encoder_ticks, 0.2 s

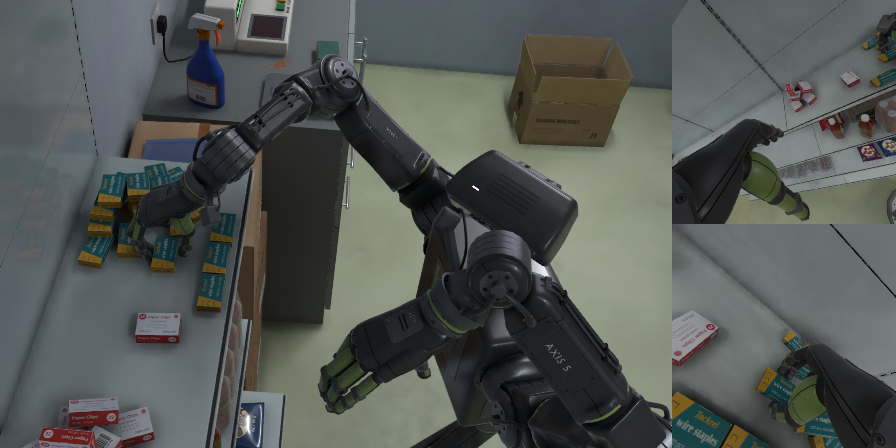R joints 136 28 -113 84 97 -78 63, 553 -148 1271, 0 0 -100, 98 -20 0, 40, tips 15 19 124, 24 74 125, 6 74 125, -10 40 66, -22 39 59. L joints -1 138 55 82 125 -100 31, 328 275 1469, 0 0 -100, -100 0 0, 96, tips 15 12 123, 21 -106 124, 4 -106 125, -13 -107 122, -28 -104 102. Torso joints 459. Base. Camera 559 797 2302, -21 -67 -72, -97 22 8
3601,2367,758,2998,3151,1159,2760,40,15,19,124,24,74,125,6,74,125,-10,40,66,-22,39,59,2042,3614,2671,2977,3473,914,2396,96,15,12,123,21,-106,124,4,-106,125,-13,-107,122,-28,-104,102,459,0,0,2048

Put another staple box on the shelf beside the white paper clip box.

3597,2371,756,3008,3145,1164,2768,33,15,23,124,24,70,125,6,69,125,-10,40,66,-21,39,59,2042,3615,2671,2977,3473,914,2396,96,15,12,123,21,-106,124,4,-106,125,-13,-107,122,-28,-104,102,459,0,0,2048
